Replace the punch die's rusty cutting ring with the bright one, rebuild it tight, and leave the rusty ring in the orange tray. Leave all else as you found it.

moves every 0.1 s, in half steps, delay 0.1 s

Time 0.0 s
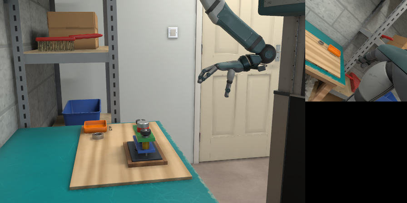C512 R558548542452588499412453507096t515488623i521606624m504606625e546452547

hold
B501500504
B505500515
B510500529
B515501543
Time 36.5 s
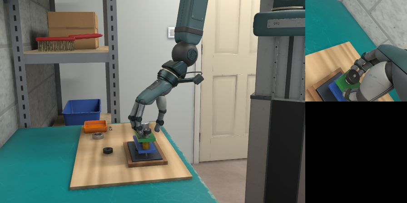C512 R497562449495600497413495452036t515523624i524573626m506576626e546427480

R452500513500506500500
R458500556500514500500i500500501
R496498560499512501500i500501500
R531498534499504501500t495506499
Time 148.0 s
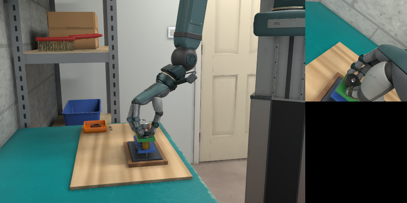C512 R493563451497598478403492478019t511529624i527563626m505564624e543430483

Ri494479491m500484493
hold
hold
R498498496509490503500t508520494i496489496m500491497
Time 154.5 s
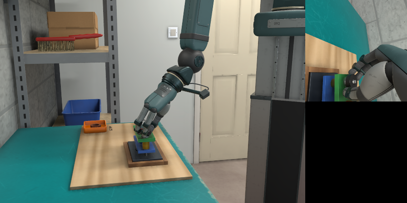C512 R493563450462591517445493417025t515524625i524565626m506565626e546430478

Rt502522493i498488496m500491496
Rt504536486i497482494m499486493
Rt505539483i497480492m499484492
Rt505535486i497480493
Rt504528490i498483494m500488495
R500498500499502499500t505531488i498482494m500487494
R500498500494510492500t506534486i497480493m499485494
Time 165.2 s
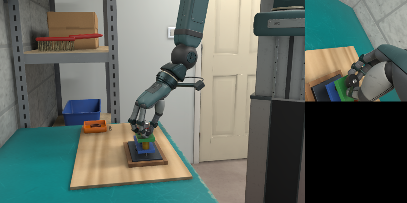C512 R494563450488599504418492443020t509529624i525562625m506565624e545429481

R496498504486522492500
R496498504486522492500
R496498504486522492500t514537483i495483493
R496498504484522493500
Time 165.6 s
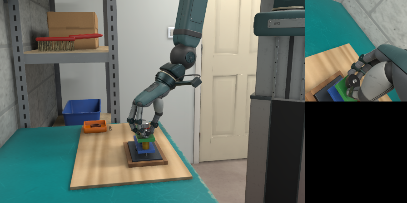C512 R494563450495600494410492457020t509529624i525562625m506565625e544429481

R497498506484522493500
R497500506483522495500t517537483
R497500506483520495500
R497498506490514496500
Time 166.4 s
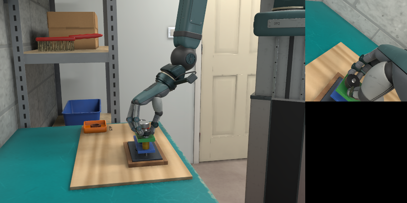C512 R493563451497598482404493474019t508529623i525563625m506564624e544429482

Rt505510498i498495499m500495499
Rt499499500i501501500m500501500
Rt500497500i501503500m500503500
Rt501496500i500505500m500505500
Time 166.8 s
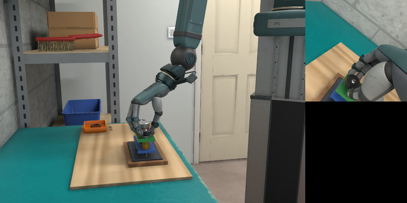C512 R493563450497598481404492474024t507526624i525565625m506566625e544429482

Rt505488500i500513500m500514500
Rt508488500i499510500m500509500
Rt506493501
Rt503499501
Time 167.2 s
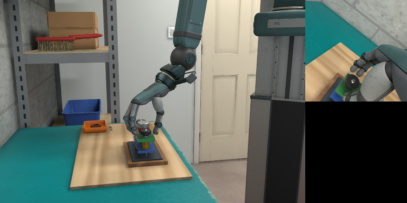C512 R493563450497598481404492474046t514515624i524576625m506577625e544429483

Rm501499501
R500496500t501502500
R500476500
R503454503
R510438510
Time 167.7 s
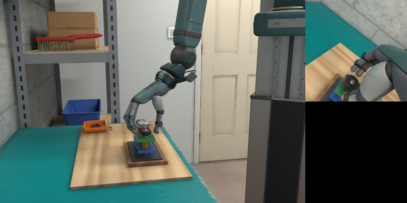C512 R493561451497598481404492474044t515517625i524576625m507576626e544427483

R520432522
R538440541503502500500
R553450558503502500500
R560454568504504501500
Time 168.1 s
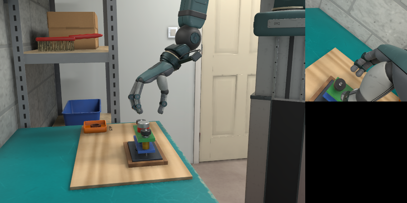C512 R498547456497598482403492475044t515517624i524576625m507576626e549413487

R560456568504504501500
R550464555503504500500
R535476539
R516490521501502499500
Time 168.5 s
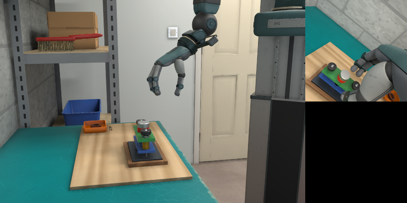C512 R511537470495599484403492478044t515517624i524576625m507576626e555400494

hold
R500500500
hold
hold
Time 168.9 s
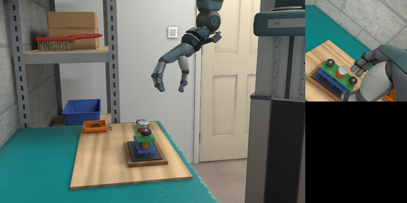C512 R512536472495599485403492479044t515517624i524576625m507576626e555400495

hold
hold
hold
hold
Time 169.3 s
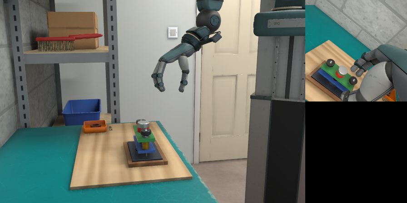C512 R512536472495599485403492479044t515517624i524576625m507576626e555400495

hold
hold
hold
hold
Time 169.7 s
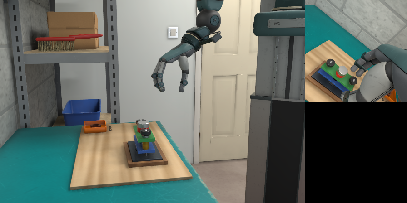C512 R512536472495599485403492479044t515517624i524576625m507576626e555400495

done
